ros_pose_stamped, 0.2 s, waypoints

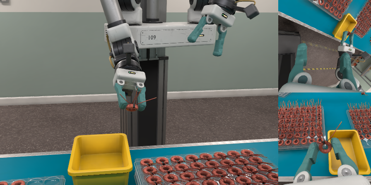R 502 -336 153, 82 -24 -51, -16 -97 20, 28. L 494 -133 277, 4 -44 -90, -3 -90 44, 72. Camera 1057 -572 358, -87 40 -29, 41 91 0
right_pose: {position: {x: 0.5019, y: -0.3364, z: 0.1532}, orientation: {x: 0.869, y: -0.023, z: 0.478, w: 0.127}}
right_gripper: {position: 0.0277}
left_pose: {position: {x: 0.4943, y: -0.1334, z: 0.2765}, orientation: {x: 0.974, y: -0.011, z: 0.023, w: 0.226}}
left_gripper: {position: 0.0720}

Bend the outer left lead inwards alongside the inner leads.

right_pose: {position: {x: 0.5006, y: -0.2989, z: 0.1633}, orientation: {x: 0.828, y: 0.034, z: 0.538, w: 0.154}}
right_gripper: {position: 0.0180}
left_pose: {position: {x: 0.5125, y: -0.1578, z: 0.2654}, orientation: {x: 0.961, y: -0.013, z: 0.028, w: 0.275}}
